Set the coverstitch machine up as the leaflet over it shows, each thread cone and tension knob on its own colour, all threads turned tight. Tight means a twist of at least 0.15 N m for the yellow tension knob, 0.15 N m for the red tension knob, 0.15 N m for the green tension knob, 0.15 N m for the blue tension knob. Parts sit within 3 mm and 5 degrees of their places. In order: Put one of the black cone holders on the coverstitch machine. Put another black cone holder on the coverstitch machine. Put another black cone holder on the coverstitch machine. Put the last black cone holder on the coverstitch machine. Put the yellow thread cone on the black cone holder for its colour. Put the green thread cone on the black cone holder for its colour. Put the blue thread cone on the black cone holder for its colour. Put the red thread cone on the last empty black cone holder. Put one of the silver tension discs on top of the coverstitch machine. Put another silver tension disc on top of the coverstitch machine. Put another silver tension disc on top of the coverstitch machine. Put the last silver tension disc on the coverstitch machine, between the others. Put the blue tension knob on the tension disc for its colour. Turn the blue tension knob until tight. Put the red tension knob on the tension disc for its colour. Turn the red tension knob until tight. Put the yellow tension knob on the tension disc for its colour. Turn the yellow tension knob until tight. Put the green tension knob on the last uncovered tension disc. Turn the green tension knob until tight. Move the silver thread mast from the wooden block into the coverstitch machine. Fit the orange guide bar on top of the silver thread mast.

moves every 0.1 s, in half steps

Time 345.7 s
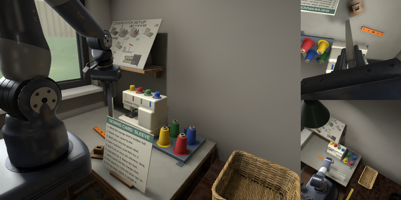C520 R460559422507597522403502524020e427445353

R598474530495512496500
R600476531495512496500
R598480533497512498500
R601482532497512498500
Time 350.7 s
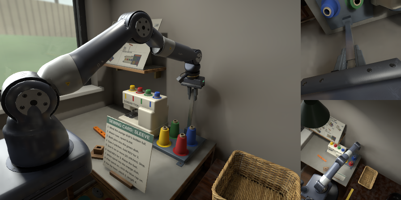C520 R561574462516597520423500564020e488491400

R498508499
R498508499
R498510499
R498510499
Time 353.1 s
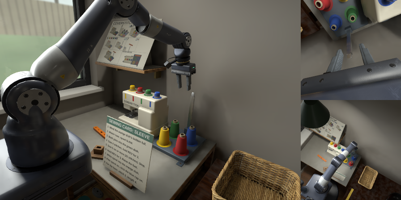C520 R546558455517597514432501574044e475472393

R399498470492536501500
R398504472492536501500
R400508473493534500500
R400512476494536498500
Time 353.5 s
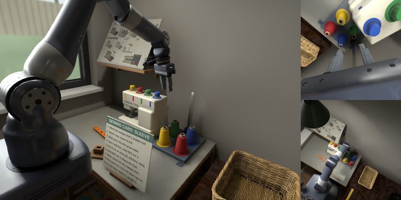C520 R521559448521598502457507590044e461462390

R400516479494536498500
R401522484495536496500
R403528491495536494500
R406534498495536494500
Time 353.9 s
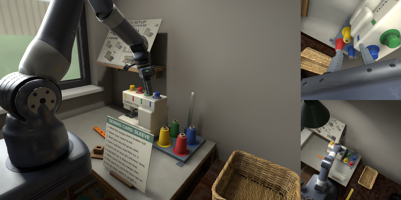C520 R500564445524597492483513598044e451458390

R411538505495536494500
R414544510496534492500
R418548515496534489500
R418552518497534488500
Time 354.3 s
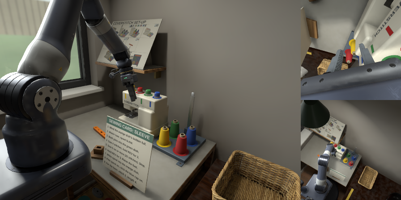C520 R481574448528594481510517598044e444461398

R423552521498534486500
R425554523497534485500
R425554523498532483500
R425556523499532482500
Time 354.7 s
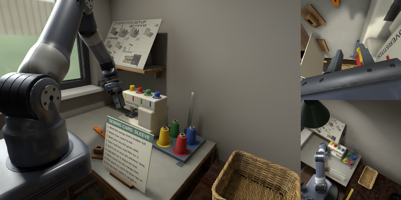C520 R466585453533590472533516593044e437469412

R429556521499530482500
R429558521499530482500
R429558521499530482500
R430562519500530480500
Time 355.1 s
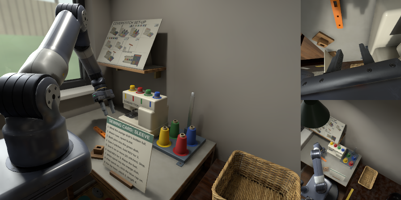C520 R448599458539583461558510581044e427483425

R431566518499528479500
R439570514500526480500
R453572509501520483500
R470566502500514490500
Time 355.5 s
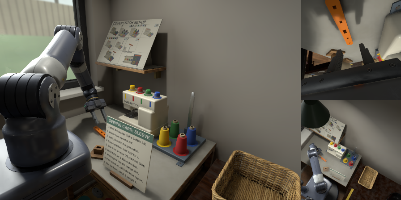C520 R436615461544577453572501570044e417501435

R488560496501508496500
R500542493
hold
R501502498
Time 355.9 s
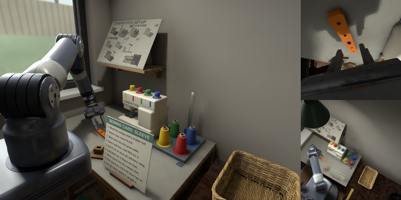C520 R436622460544577453573500568044e416509438

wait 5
R501498498
hold
hold
R505520491500502500500
R508538486
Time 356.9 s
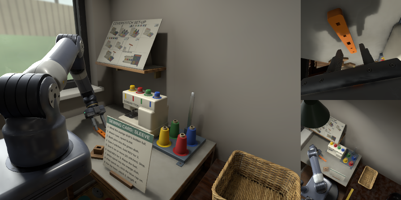C520 R436624460543577453574500567044e416510438

R506534489
R502518494
hold
hold
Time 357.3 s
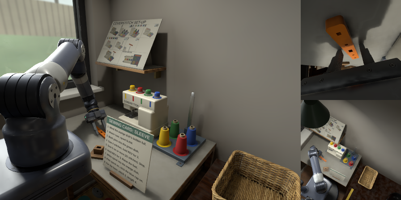C520 R437629459543577452574500567044e417513439

hold
R501498498500500500474
hold
hold
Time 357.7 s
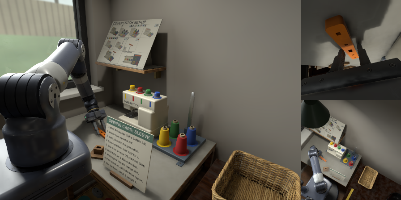C520 R437629459543577452574500567033e417513439

hold
hold
hold
R500486497500500500493
R500462500500500500504
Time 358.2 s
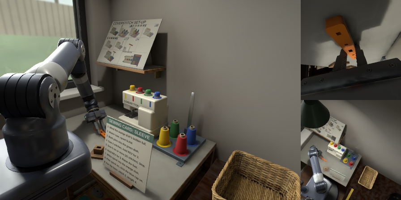C520 R437628459543577452574500567024e417513439

R509440502502498501500
R525428497502496504500
R544426489502494507500
R559424482504492508500
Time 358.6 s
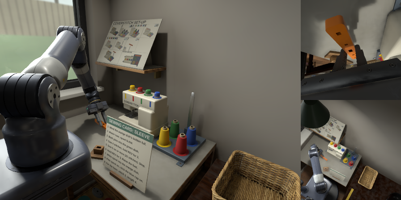C520 R440616459542578454573501569024e421499434

R570426478504492508500
R574430476504492508500
R575434475504492508500
R577436476507490508500
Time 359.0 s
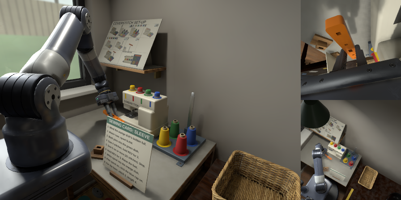C520 R456601454540582459568503573024e431483425

R575436475507490508500
R578436471505490506500
R579436473505490506500
R578438474507490508500
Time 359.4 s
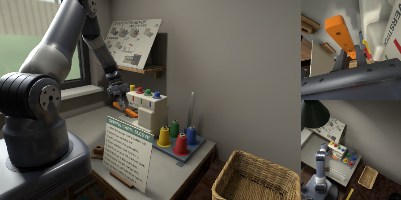C520 R475585449537587467561504579024e440470412

R578438474507490508500
R581438474506490505500
R581438477506490505500
R583440478506490505500
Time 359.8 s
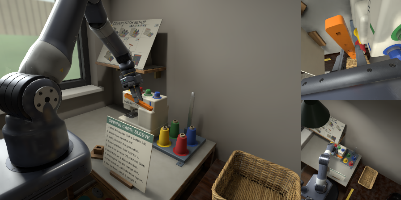C520 R490574444535590474555503583024e447462400

R584442479506490502500
R586444483504490501500
R589446490504492501500
R591450497504496498500
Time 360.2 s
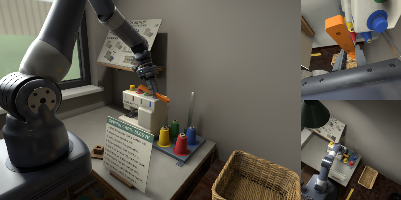C520 R511560441534592481549500587024e452459392

R593458504500500493500
R596464513496504489500
R597472524493508487500
R596480533491512483500
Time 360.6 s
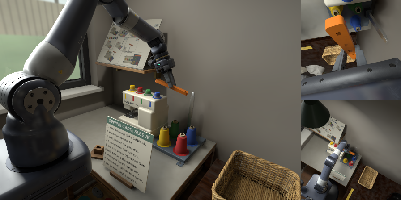C520 R532552444539589478551499586024e461465396

R595488540490516480500
R591496542489516479500
R579506538489514479500
R560518531492512481500
